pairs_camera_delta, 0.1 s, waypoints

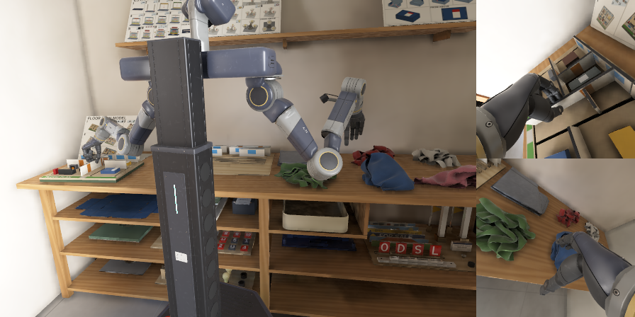R 437 -74 1187, 3 97 26, 41 -25 88, 96, tips 15 -12 123, 21 106 124, 4 106 125, -13 107 122, -28 104 102. L -777 11 1609, -2 96 29, 99 6 -11, 13, tips 15 -33 125, 24 -61 126, 6 -61 125, -10 -40 61, -22 -39 55. Base. Camera 477, -3 -96 -26

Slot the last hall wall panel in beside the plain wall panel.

R: position x=+0 y=+0 z=+0 rotation rx=+0.1 ry=+0.0 rz=+0.0 | L: position x=+19 y=-42 z=-1 rotation rx=+0.1 ry=+5.2 rz=+1.5 grip=-1 thumb thumb_x=+0 thumb_y=+0 thumb_z=+0 index index_x=+0 index_y=+1 index_z=+0 middle middle_x=+0 middle_y=+0 middle_z=+0 ring ring_x=+0 ring_y=+0 ring_z=+3 little little_x=+1 little_y=+0 little_z=+2 | base forward=+0 left=+0 turn_left=+0.0
